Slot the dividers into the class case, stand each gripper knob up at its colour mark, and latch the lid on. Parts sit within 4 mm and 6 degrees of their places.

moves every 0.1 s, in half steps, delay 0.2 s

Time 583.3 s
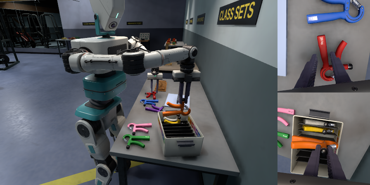C524 R558598435500600500600500504017e494533395 L533640567500600500400500503034e487536614

R500544500 L499540501
R500550500 L499538501
R500552500 L500526500
R500552500 L499512499500500500466
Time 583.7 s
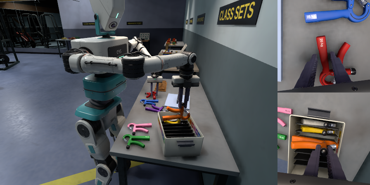C524 R558608435501600500600499504017e494538394 L533649567500600500400500503034e493537613

R500552500 L500504500
R499552501 L500502500
R500552500
R500552500
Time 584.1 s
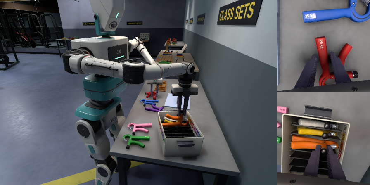C524 R558618435501600500600499504017e494543395 L533651567500600500400500503034e494538612

R500546500
R500536500
R500522500
R500510500500500500517
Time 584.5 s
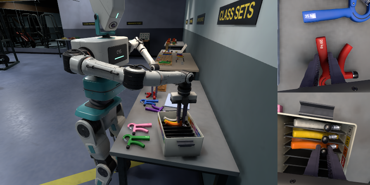C524 R558630435501600500600499504017e494550396 L533651567500600500400500503021e494538612

R500504500
hold
R500504500
hold
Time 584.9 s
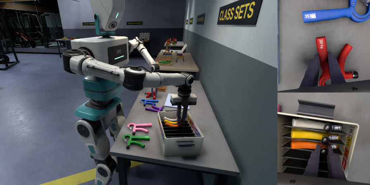C524 R558631435500600500600500504018e494550397 L533651567500600500400500503021e494538612

R500500500
hold
hold
R500488500 L500490500
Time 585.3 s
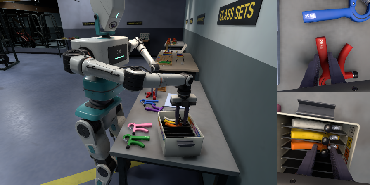C524 R558631435500600500600500504034e494550397 L533651567500600500400500503021e494538612

R500472500 L501476499
R500440500 L499450493499498501500
R499412501500498500500 L496428482494494506500
R487404507500484500500 L491430450486486514500e486504503
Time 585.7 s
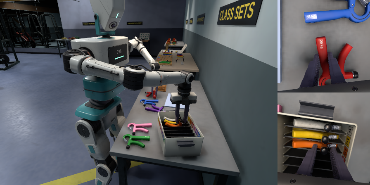C524 R558627435501600500600499504034e494549396 L533647567500600500400500502021e493537613

R476414515500466500500 L488446416476480524500e517516497
R461436526499442501500 L486462391468474531500
R446454536499420501500 L482474375467468538500
R436462540499408501500 L481478368468468542500
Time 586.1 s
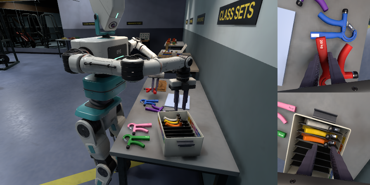C524 R554607438501600500597499523034e493539393 L531633553488598485401486491021e490538613

R433464543501404501500 L482478367467470543500
R433464543500404503500 L483476368470470546500
R433464543499404501500 L483474368472472549500
R433464543500402500500 L485474370474474551500
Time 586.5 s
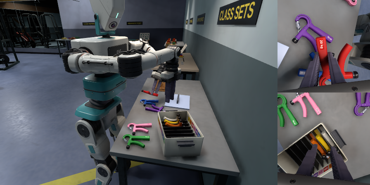C524 R540598447501600500559499581034e491534389 L526628524464583457416452476021e506540608

R434464542501402501500 L486472371474476553500e576528440
R434464542500404503500 L486472371475480555500
R434464544500406503500 L488472373478482555500
R437466542499408501500 L486472374479484556500
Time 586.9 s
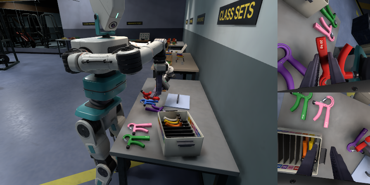C524 R523589457501600500479500598034e491529389 L523621491444549433452415477021e528548591

R443470536500416500500 L488470378479488556500
R457480525501440501500 L489474391481492552500
R476492515501466501500 L491478408485494542500
R490508507500486503500 L494486439491496528500
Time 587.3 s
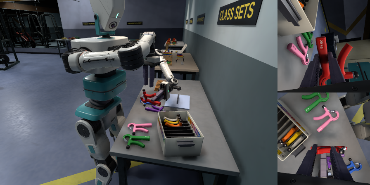C524 R512583465501600500429501571034e492527392 L520615468437517424489401487021e536559578

R497518503 L496494470496498515500
R500514500500500500500 L499498490
R500506500
hold
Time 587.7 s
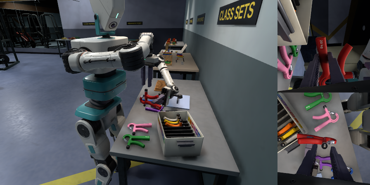C524 R510585466500600500422500563034e493528393 L519612456437500422508401494021e539569566

hold
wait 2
R499504501
R497510500500498500500
R497522500
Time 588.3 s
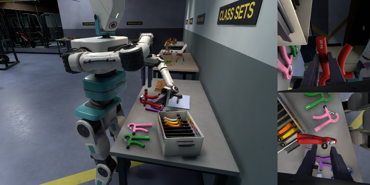C524 R510585466500600500422500563034e493529393 L519612456437500422508401494021e539569566

R500536500
R500542500
R500540500
R500528500
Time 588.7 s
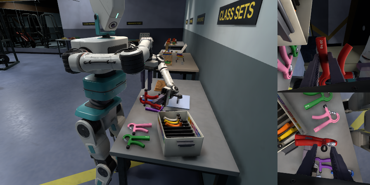C524 R510593466500600500422500562034e493532393 L519612456437500422508401493021e539569566

R500514500
R500504500
hold
R500500500500500500466
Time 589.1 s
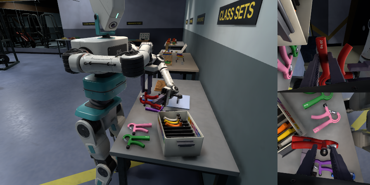C524 R510597466500600500422500562034e493535393 L519612456437500422508401493021e539569566

hold
hold
hold
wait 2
L500500500
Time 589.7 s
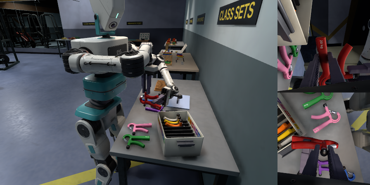C524 R510597466500600500422500562018e493535393 L519612456437500422508401493021e539569566

hold
hold
L500500500500500500513
hold
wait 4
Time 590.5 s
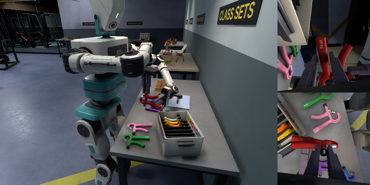C524 R510597466500600500422500562017e493535393 L519612456437500422508401493034e539569566

L503500503
L506500509
L517500520
L531500537
R500494500 L539500549499500499500
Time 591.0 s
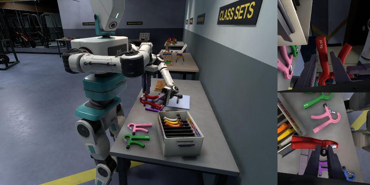C524 R510597466500600500422500562017e493535393 L520612457437500422508401493034e539569566

R500486500 L540502550497502494500
R503464497499502499500 L528504537489504480500
R506432494500508500500 L510506516479504459500
R517418486500526500500 L494510500470506437500
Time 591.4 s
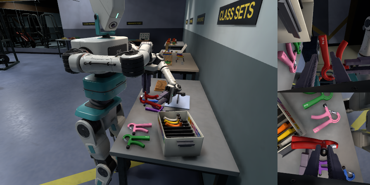C524 R510594466500600500422500562017e493532393 L529612468437501423503400495034e538566570

R534426472500550500500 L487512493461512423500
R549452461500570500500 L485514490459518417500
R559488454500584500500 L485514490459520417500e503486506
R564516451500590500500 L486514491457524419500
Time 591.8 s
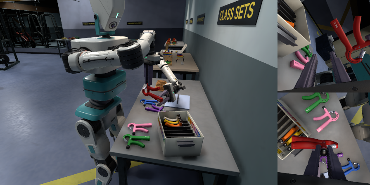C524 R515578461500600500442500582017e491524391 L527615468435514425456413522034e537565572

R566528450499590499500 L486514491457530419500
R564532449499592499500 L486512488457534419500
R563534450500592497500 L486512488457538422500
R563534450499592499500 L486512491457542424500
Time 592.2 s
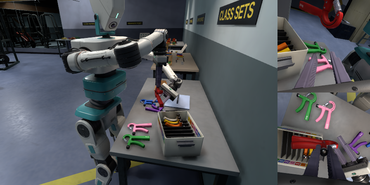C524 R528581452499600500499500600017e490525388 L524617466435530430425458552034e538563573

R566534450499592499500 L485512493459544426500
R564532451499590499500 L486512491460548427500
R563532450500590500500 L486512491460552430500
R560532453500586500500 L489512491461556434500
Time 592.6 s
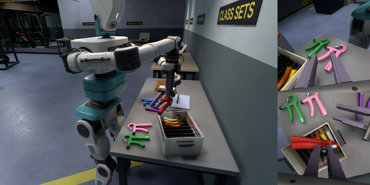C524 R542589441500600500565500576017e490528387 L521620464437547438441523577034e538563572

R554528458499578499500 L487514493463560436500
R541520468499560499500 L487512493464562437500
R523510483499534499500 L487510493464564440500
R510504493499514499500 L487510493467568443500e515492469
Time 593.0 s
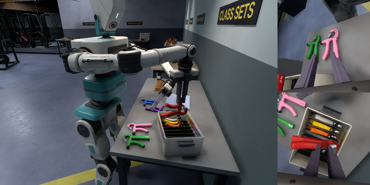C524 R555596430499600500598501520017e492531390 L518623462441562448500564577034e540563568

L487512493468572444500e516490465
L487512493470576449500e515494463
R500498500500500500500 L487510493471578453500e513496459
R500498500 L487510493472580454500
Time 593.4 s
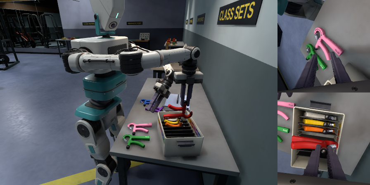C524 R558597428500600500600500504017e493532391 L515626460449576461569564534034e544561559

L487510493475582457500
L487510493476584461500
L490510493478586463500
L489510494481588466500
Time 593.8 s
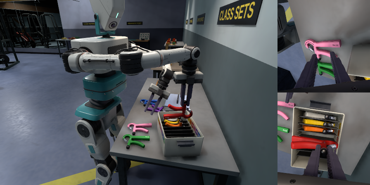C524 R558597428500600500600500504017e492532391 L512628458456586474589536471034e547561548

L489508494485590470500
L490508493486590474500
L489510494488588479500e504482441
L490516496492576483500e501488449
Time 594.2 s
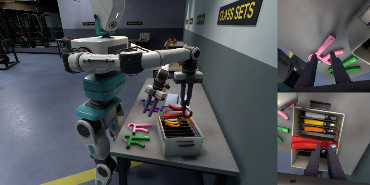C524 R558597428500600500600500504017e492532391 L510630457466593489554509416034e548559536

L494530497495554489500
L497538497497532494500
L499532499500514497500
L497520500
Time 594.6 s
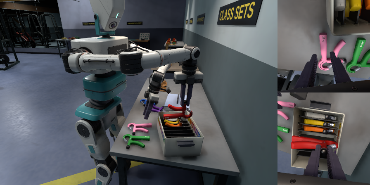C524 R558597428500600500600500504017e492532391 L508634456473596498510500400034e548558528

hold
L500502500
hold
hold
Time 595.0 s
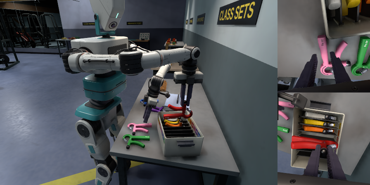C524 R558597428500600500600500504017e492532391 L508639456474597499503500400034e547560527

R500502500 L500502500
R500508500 L499508499
R500520500 L496522499
R500532500 L493534498
R500544500 L490540498
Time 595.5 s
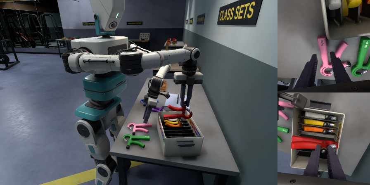C524 R558599428500600500600500504017e493532391 L507641456474597499503500400034e547561526

R500552500 L489538500
R500552500 L493524501
R499552501 L497512500499500501466
R499552501 L500506500
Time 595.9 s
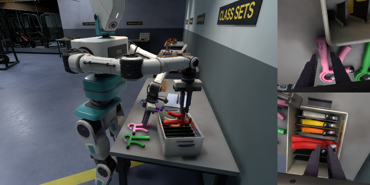C524 R558609428500600500600500504017e493537391 L505649456474597500503500400034e545565525

R500552500
R500552500497500500500
R500552500
R500546500500500500500
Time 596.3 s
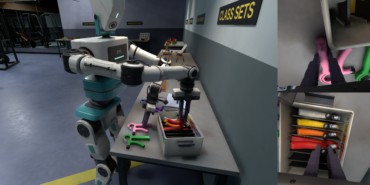C524 R558621428500600500600500504017e493543392 L505650456474596499503500400021e545566526

R501536499
R499522499
R500510500500500500517
R500504500
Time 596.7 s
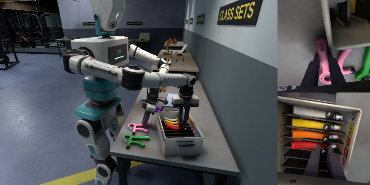C524 R558631428500600499600500504017e493549393 L505650456474596499503500400021e545566526

hold
hold
hold
R500500500
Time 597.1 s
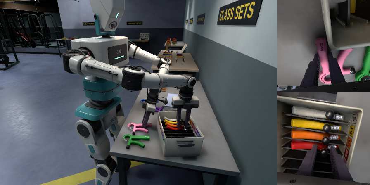C524 R558631428500600499600500504034e493549394 L505650456474596499503500400021e545566526

hold
hold
R500492500 L500490500
R500478500 L500476500
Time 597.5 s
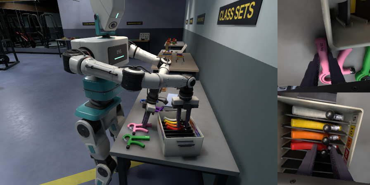C524 R558631428500600499600500504034e493549394 L505650456474596499503500400021e545566526

R500446500 L501442496499500499500
R499418499 L506408489494500500500
R492398489500498500500 L515386469482498501500
R483392474500496500500 L525380448469496500500
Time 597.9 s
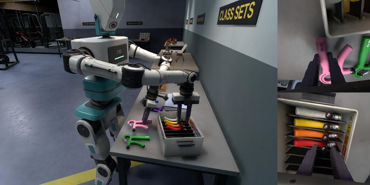C524 R558623428500600499600500504034e493546393 L505641455474597498503499400021e546563526

R471400450500492500500 L536382428458494499500
R456414426501488501500e454450436 L542388414448492498500
R449424410501486501500 L549408405442490498500
R445428406500486503500 L554428400438490496500
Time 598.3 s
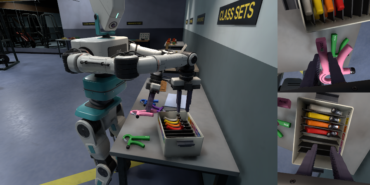C524 R553600419501600499600499508034e489534385 L512614442476593471507472404021e549553532

R445428406500486503500 L557456400436490495500
R446428407501486501500 L557476400436490495500
R448424412501486501500 L555486402436488495500
R454424422499488501500 L557488403435486493500
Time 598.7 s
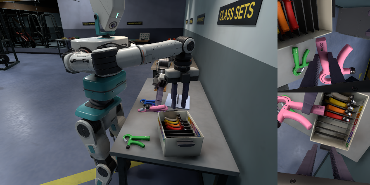C524 R541584399501600500598499519034e475526370 L524601420482570431512432428021e548557540

R470432446499492501500 L556486406435486493500e468574481
R482450470500496503500 L555486410436486492500e471560461
R493478487 L549488419442486492500
R499504496 L545492431452486494500
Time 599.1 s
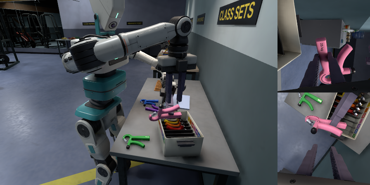C524 R532567384500600500596500527034e463520363 L538596397494524403513404476021e541576537

L532494455468490495500
L513498476483496497500
L503502492
hold
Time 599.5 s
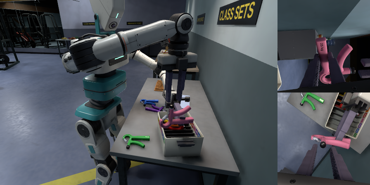C524 R532567383500600500596500527034e463520363 L545594386501498400510400503021e540577526

hold
L499500499
R500502500500498500500
R499506501500498497500 L500500500
R497510500500496497500
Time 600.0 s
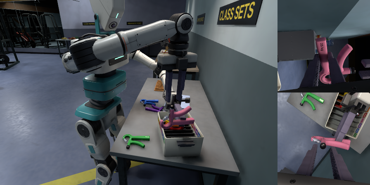C524 R532567383500600500596500527034e463520363 L545595386501497400510401503021e540577525

R497524500
R500538500
R501542499
R500540500
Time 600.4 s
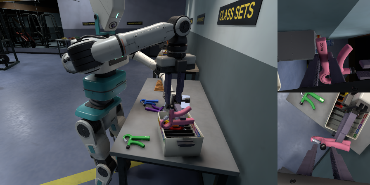C524 R532570383501600500596499529034e461521361 L545595386501498400510401503021e540576525

R500528500
R499514499
hold
hold
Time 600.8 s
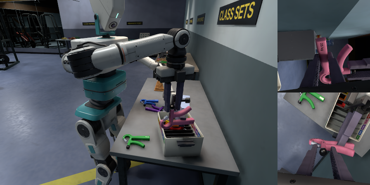C524 R532579383501600500596499529034e461525360 L545595386501498400510401503021e540576525

R500500500500500500466
hold
hold
hold
R501500501
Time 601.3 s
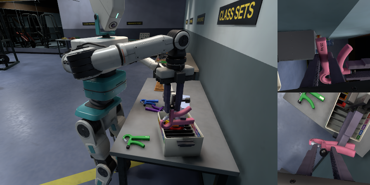C524 R532579383501600500596499529026e461525360 L545595386501498400510401503021e540576525

hold
hold
hold
L499498499500500500513
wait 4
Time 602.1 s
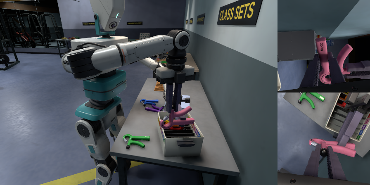C524 R532579383501600500596499529017e461525360 L545595386501497400510401503027e540577526

hold
L500502506
L500502511
L500502528
L499502551
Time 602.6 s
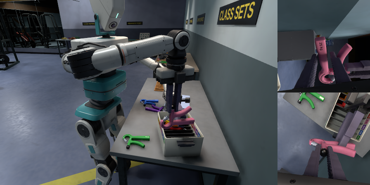C524 R532579383501600500596499529017e461525360 L545595386501498400510401503034e540577526

R499494501 L501496564
R499482501 L499484565
R503464503499494499500 L498480558504500499500
R506444509500484500500 L499478548513500496500
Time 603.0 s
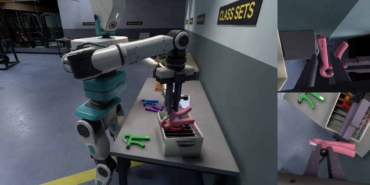C524 R532579383501600500596499529017e461525360 L545594398502498400510401502034e540577540

R511448517500464500500 L499496554526500492500
R519476526499440499500 L502526571538502488500
R526506536497422500500 L502550588548504484500
R529526539499412501500 L500556595553506482500
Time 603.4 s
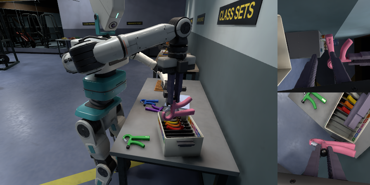C524 R534569386501600500588499548017e465521364 L545592411502513401505401487034e536580554

R529534541500408500500 L494556600554508484500e515436555
R529536541501408499500 L490556605555508485500e513434548
R529536541499408499500 L484558610555510488500
R531536540499408499500 L479558616555512488500
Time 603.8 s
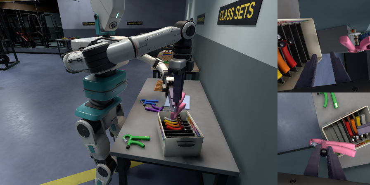C524 R540574395500600500538500593017e472524368 L545604432502550413491414450034e538568567

R531536543500408500500 L473556621555514488500
R529536541500408500500 L467554627555516491500
R529536541500406500500 L460552631557516492500
R531536540500406500500 L456550635557516495500
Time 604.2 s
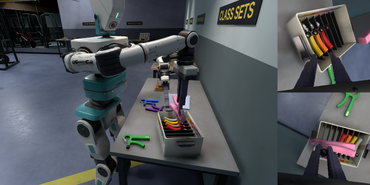C524 R547583404500600500468500595017e480528374 L539616458502580440478442421034e538559574

R529536541500408500500 L456548635555516497500
R529534541501408499500 L451546634554518498500
R528532540501412499500 L456548615547516499500
R526530536500422500500 L468554584535510499500
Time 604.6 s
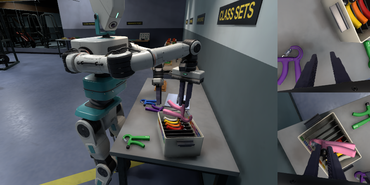C524 R553591413500600500414500551017e487533382 L530627488501597477466479408034e537556578

R519524526500440500500 L479552551523506500500e504510493
R511512514500464500500 L490538521
R503504506500484500500 L497522506
hold
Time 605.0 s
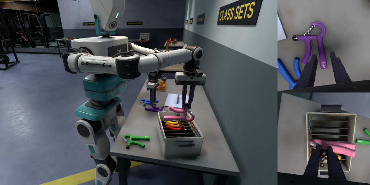C524 R558597420500600500400500503017e490535387 L524637504500600499459499409034e537558578

R500500500
hold
hold
R500502500 L500504500
